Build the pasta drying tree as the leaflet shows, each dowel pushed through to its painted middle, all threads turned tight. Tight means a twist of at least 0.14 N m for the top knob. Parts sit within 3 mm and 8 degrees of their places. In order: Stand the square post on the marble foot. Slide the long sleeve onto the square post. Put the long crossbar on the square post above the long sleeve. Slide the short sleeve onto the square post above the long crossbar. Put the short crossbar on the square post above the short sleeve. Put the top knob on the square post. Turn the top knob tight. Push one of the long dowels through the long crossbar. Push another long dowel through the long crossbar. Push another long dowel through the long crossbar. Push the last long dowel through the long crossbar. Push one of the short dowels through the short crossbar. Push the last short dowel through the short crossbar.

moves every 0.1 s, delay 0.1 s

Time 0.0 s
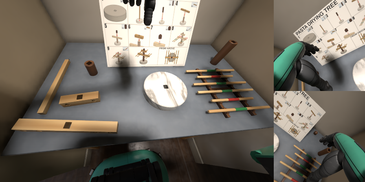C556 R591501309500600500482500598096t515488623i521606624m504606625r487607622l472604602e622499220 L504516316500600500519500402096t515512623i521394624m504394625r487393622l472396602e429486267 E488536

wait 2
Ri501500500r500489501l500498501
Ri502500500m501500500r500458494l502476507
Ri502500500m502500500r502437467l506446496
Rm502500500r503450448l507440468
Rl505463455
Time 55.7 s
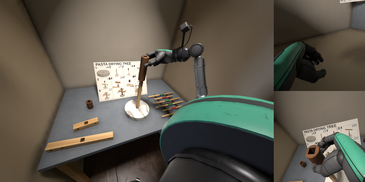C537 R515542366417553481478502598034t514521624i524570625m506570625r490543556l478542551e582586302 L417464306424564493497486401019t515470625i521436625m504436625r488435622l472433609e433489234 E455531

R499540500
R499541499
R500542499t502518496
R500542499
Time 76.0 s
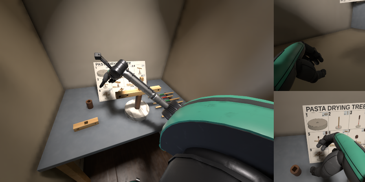C537 R453584371441581506512501599055t515512624i524582625m506582625r490540566l479539560e552584320 L417464306424564493497486401019t515470625i521436625m504436625r488435622l472433609e433489234 E455531

R470544481502516506500e478524480
R473546484502514506500e479522479
R477544489502510504500e482519481
R480540494501506503500e485513485
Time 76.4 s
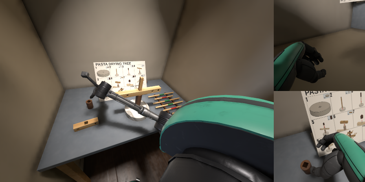C537 R442602365437575520530500595055t515512624i524582625m506582625r490540566l479539560e543593312 L417464306424564493497486401019t515470625i521436625m504436625r488435622l472433609e433489234 E455531

R485530498501503501500
R490521500
R495511500
hold
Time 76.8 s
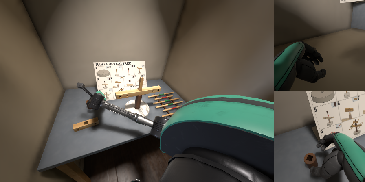C537 R437612365437575522533499595055t515512624i524582625m506582625r490540566l479539560e540595309 L417464306424564493497486401019t515470625i521436625m504436625r488435622l472433609e433489234 E455531

hold
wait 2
R498502501
R496506502
R493512502499500501500
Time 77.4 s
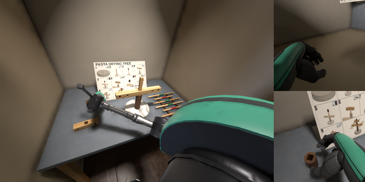C537 R436613365437575522533499595055t515512624i524582625m506582625r490540566l479539560e539596309 L417464306424564493497486401019t515470625i521436625m504436625r488435622l472433609e433489234 E455531

R491515503
R489518504
R489517504500501500500
R491515502
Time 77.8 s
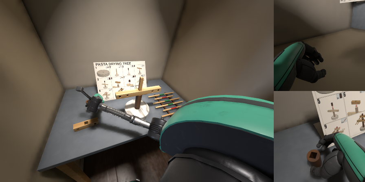C537 R432620367437574522533500594055t515512624i524582625m506582625r490540566l479539560e535596308 L417464306424564493497486401019t515470625i521436625m504436625r488435622l472433609e433489234 E455531

R493511501
hold
hold
hold
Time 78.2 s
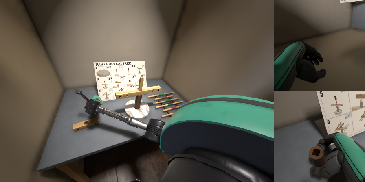C537 R430623367437574522533500594055t515512624i524582625m506582625r490540566l479539560e533597307 L417464306424564493497486401019t515470625i521436625m504436625r488435622l472433609e433489234 E455531

Rt500506500i500495500m500496500
R500500500
Rt500506500i500495500m500496500
Rt500504500i500495500m500496500
Rt500504500i500495500m500496500
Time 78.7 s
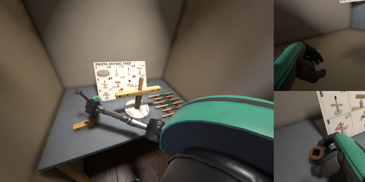C537 R430623367437574522534500594044t515518625i524577625m506577625r490540566l479539560e533597307 L417464306424564493497486401019t515470625i521436625m504436625r488435622l472433609e433489234 E455531

Rt500504500i500495500m500496500
Rt500504500i500495500m500496500
Rt500501500i500499500m500496501
Rt500499500m500496501
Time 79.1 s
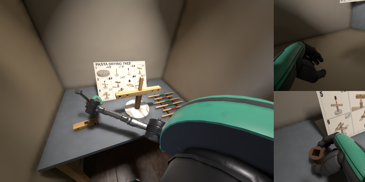C537 R430623367437574522534500594036t515521625i524572626m506572625r490540566l479539560e533597307 L417464306424564493497486401019t515470625i521436625m504436625r488435622l472433609e433489234 E455531

Rt501507498i499496499m500499499l500500499
Rt501515497i499493499m500496498r500500497l501500497
Rt502520495i499491498m500494497
Rt501518496m500493498r500500497l501501497
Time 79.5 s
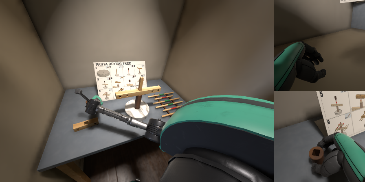C537 R430623367437574522533500594034t515523624i524571625m506572625r490540564l479539557e533597307 L417464306424564493497486401019t515470625i521436625m504436625r488435622l472433609e433489234 E455531

Ri499490498m500492498r500500497l501500497
Rr500500497l500500498
Rt502517496r500500497l500500498
hold
R500498500r500501497l500501498
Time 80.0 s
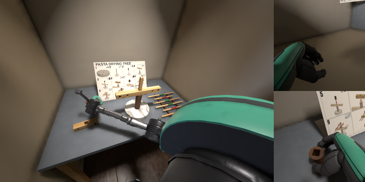C537 R430623367437574522534500594033t514523624i524571625m506572625r490540560l479540554e533597307 L417464306424564493497486401019t515470625i521436625m504436625r488435622l472433609e433489234 E455531

R501493500
R502486500e502496506
R505475500500499500500m500492497r499501499l500501499
R510466500500499499500
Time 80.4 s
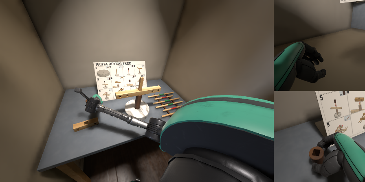C537 R431618367437574522533500594033t514523624i524571625m506572625r490541557l479541552e534596309 L417464306424564493497486401019t515470625i521436625m504436625r488435622l472433609e433489234 E455531

R517458499500497498500
R523455499500495496500r500501499l500501499
R530454500500492494500e525486518
R535455500500489493500e531482520
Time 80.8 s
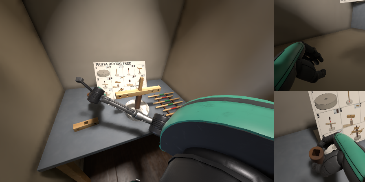C537 R440600367439577518527499596033t515523624i524571625m506572625r490542556l478542551e541592314 L417464306424564493497486401019t515470625i521436625m504436625r488435622l472433609e433489235 E455531

R540457500500487493500r500502499e536480519
R542459500500487493500e538479515
R544461501499487495500e540477512
R544461502498487496500
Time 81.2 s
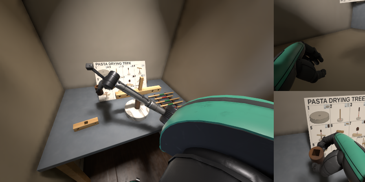C537 R456584366444582508510497599033t515523624i524571625m506572625r490543556l478542551e556584320 L417464306424564493497486401019t515470625i521436625m504436625r488435622l472433609e433489234 E455531

R546463502498487498500
R546463502498487499500
R546463502498488501500
R546463502498488503500
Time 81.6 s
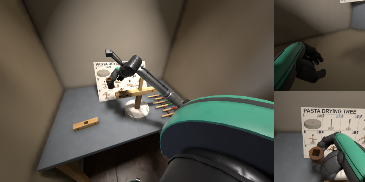C537 R474569366445583496493500600033t515523624i524571625m506572625r490543556l478542551e572575320 L417464306424564493497486401019t515470625i521436625m504436625r488435622l472433609e433489234 E455531

R547463502498488505500
R547464502497489506500e511508487
R547464503497490507500
R546465502498492507500
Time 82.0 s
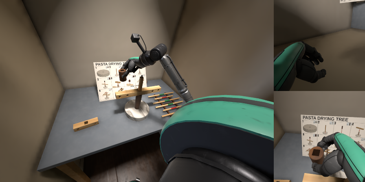C537 R492554366440578485477502597033t515523624i524571625m506572625r490543556l478542551e578577315 L417464306424564493497486401019t515470625i521436625m504436625r488435622l472433609e433489234 E455531

R546467501499494505500
R545472500499496504500
R539482499t503517497
R531494499499499501500
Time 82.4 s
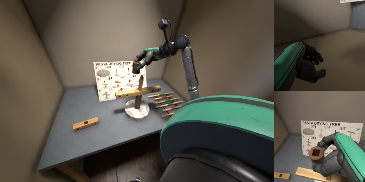C537 R510543366436574480471501596033t515523624i524571625m506572625r490543556l478542551e578577314 L417463306424564493497486401019t515470625i521436625m504436625r488435622l472433609e433489234 E455531

R520504500
R511508500
R504507500
hold
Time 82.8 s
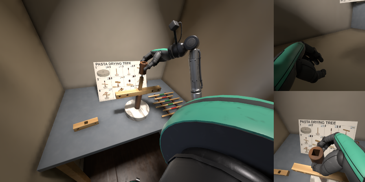C537 R515545365436574480471501596033t516522625i524571625m506571625r490543556l478542551e578580311 L417464306424564493497486401019t515470625i521436625m504436625r488435622l472433609e433489234 E455531

hold
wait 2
R500501499500500501500
R499503499
R499505499500500501500
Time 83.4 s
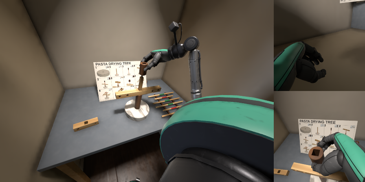C537 R515546365436574480471501596033t516522625i524571625m506571625r490543556l478542551e578581311 L417464306424564493497486401019t515470625i521436625m504436625r488435622l472433609e433489234 E455531

R499505500
R500505500
R500505500
R500505499
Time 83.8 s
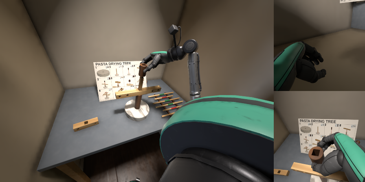C537 R515548365435574480471501596033t516522625i524571625m506571625r490543556l478542551e578583309 L417464306424564493497486401019t515470625i521436625m504436625r488435622l472433609e433489234 E455531

R500505499
R500505499
R500505500
R500505500t501517496
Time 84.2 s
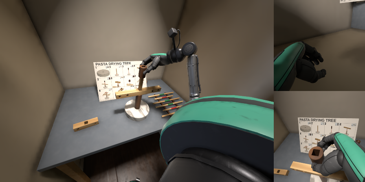C537 R515550365435574480471501596033t516522625i524571625m506571625r490543556l478542551e577584308 L417464306424564493497486401019t515470625i521436625m504436625r488435622l472433609e433489234 E455531

R500505500
R500504500
R501503500
hold
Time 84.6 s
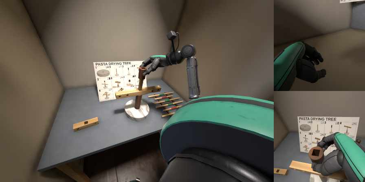C537 R515552365435574479471501596033t515522625i524571625m506571625r490543556l478542551e577585307 L417464306424564493497486401019t515470625i521436625m504436625r488435622l472433609e433489234 E455531

hold
hold
R500508500
R500518500
R500530500
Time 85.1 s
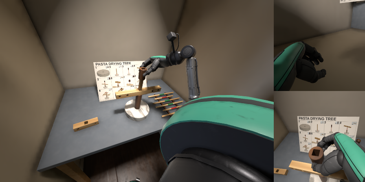C537 R515555365436574479471501596033t515522625i524571625m506571625r490543556l478542551e577588305 L417464306424564493497486401019t515470625i521436625m504436625r488435622l472433609e433489234 E455531

R500536500
R500536500
R500530499
R500520500
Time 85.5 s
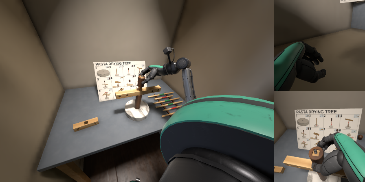C537 R515568366435573479471501596033t515522625i524571625m506571625r490543556l478542551e575594296 L417464306424564493497486401019t515470625i521436625m504436625r488435622l472433609e433489234 E455531

R500512499t501513497i499493498m500495498
R500504500500501501500t500504499i500498499m500498499
Rt500499500i500501500m500501500
R501500500500500500500t500499500i500501500m500501500
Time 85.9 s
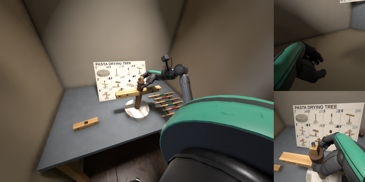C537 R515573366435573480471501596035t515521625i524571625m506572625r490543556l478542551e574596293 L417464306424564493497486401019t515470625i521436625m504436625r488435622l472433609e433489234 E455531

Rt500499500i500502500m500502500
Rt500498500i500502500m500502500
Rt500494500i500506500m500505500r500499501l500499501
Rt500491500i500509500m500509500r500499502l500500503
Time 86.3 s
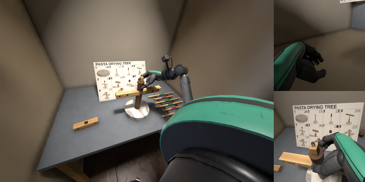C537 R515573366435573480471501596040t515519625i524574625m506575625r490543556l478542551e575596293 L417464306424564493497486401019t515470625i521436625m504436625r488435622l472433609e433489234 E455531

Rt500493500m500506501r500498506l500499504
Ri499504500r500499504l501498506
Rt500499500r500498506
Rr500499505l500500502
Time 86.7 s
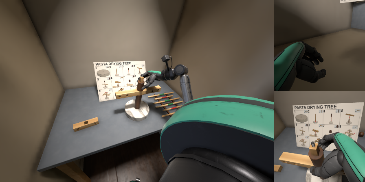C537 R515573366435573480471501596055t515512625i524582625m506582626r490541561l478540556e575596294 L417464306424564493497486401019t515470625i521436625m504436625r488435622l472433609e433489234 E455531

Rr500499503l500500502
Rr500500502
Rl501499502
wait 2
R503495501
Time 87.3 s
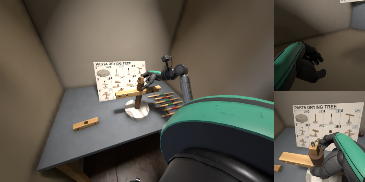C537 R515573366435573480471501596055t515511625i523582625m506582626r490540566l479539560e575596294 L417464306424564493497486401019t515470625i521436625m504436625r488435622l472433609e433489234 E455531

R507489502
R511479503501500500500
R511472503t500502500i500497500m500497500
R504465502502499500500t500505500i500495500m500496500
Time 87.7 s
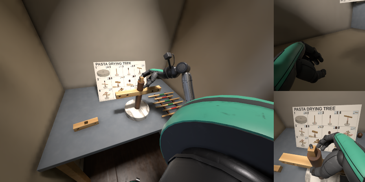C537 R518567366435573480471500596055t515511625i523582625m506581626r490540566l479539560e576593298 L417464306424564493497486401019t515470625i521436625m504436625r488435622l472433609e433489234 E455531

R494461500503498501500t500501500i500499500m500499500
R478462497504497500500t500505499i500498500m500497499l500500499
R464468493504497499500t500502500m500499500l500500499
R452479491504497498500t500504500i500497500m500497500
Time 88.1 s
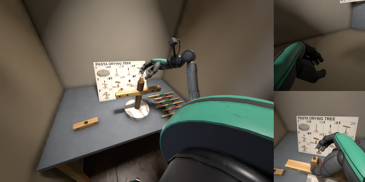C537 R514553366436574481468496595047t515516624i523579625m506578625r490540566l479539559e577585308 L417463306424564493497486401019t515470625i521436625m504436625r488435622l472433609e433489234 E455531

R447491489504497498500t500500501i500499500m500500501l500500501
R445505488504498497500t500499500m500501500
R446516486503498497500t500499500m500501500
R448524485503498496500
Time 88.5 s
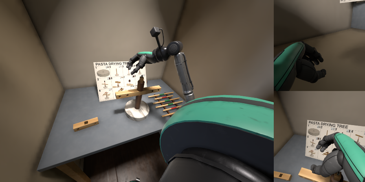C537 R493551362440578483465493593046t515516625i523577625m506577626r490540566l479539560e576579314 L417464306424564493497486401019t515470625i521436625m504436625r488435622l472433609e433489234 E455531

R451531483502498496500
R454535482502498496500
R456539480502498496500
R459540479502499496500
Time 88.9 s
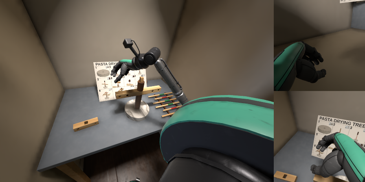C537 R474563356445582484461493592046t515516625i523577625m506578626r490540566l478539560e573578317 L417464306424564493497486401019t515470625i521436625m504436625r488435622l472433609e433489234 E455531

R461542478501499495500
R462543477501498495500
R464543476501498495500
R466544475501498495500
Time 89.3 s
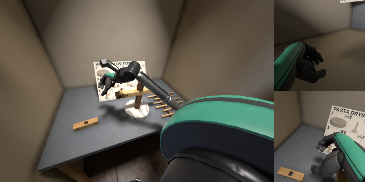C537 R459581347452586484459494591046t515516625i523577625m506578626r490540566l478539560e565583317 L417464306424564493497486401019t515470625i521436625m504436625r488435622l472433609e433489234 E455531

R467544475501498494500
R469546476502498493500
R472546477502498492500
R477544480501498492500
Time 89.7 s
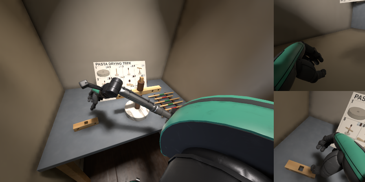C537 R446599338460591485456496590046t515516625i523577625m506578626r490540566l478539560e554590314 L417464306424564493497486401019t515470625i521436625m504436625r488435622l472433609e433489234 E455531

R482540484501498493500
R489531490501499495500
R494522494500499497500
R498512498500500498500
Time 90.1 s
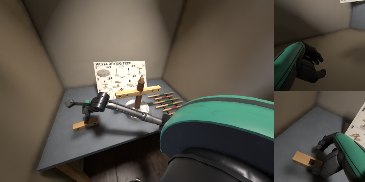C537 R440614332469594485454499589046t515516625i523577625m506578626r490540566l478539560e549593311 L417464306424564493497486401019t515470625i521436625m504436625r488435622l472433609e433489234 E455531

hold
hold
hold
hold
R501502500
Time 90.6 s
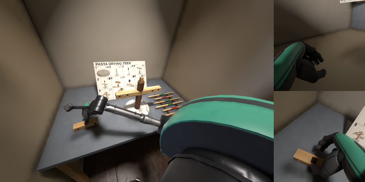C537 R440616332470594485454500589046t515516625i523577625m506578626r490540566l478539560e548594311 L417464306424564493497486401019t515470625i521436625m504436625r488435622l472433609e433489234 E455531

R501506499
R502512499
R501515499
R501518500
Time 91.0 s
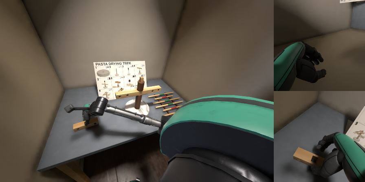C537 R440619332470594485454500589046t515516625i523577625m506578626r490540566l478539560e549594310 L417464306424564493497486401019t515470625i521436625m504436625r488435622l472433609e433489234 E455531

R500518499
R500516500
R500512500
hold
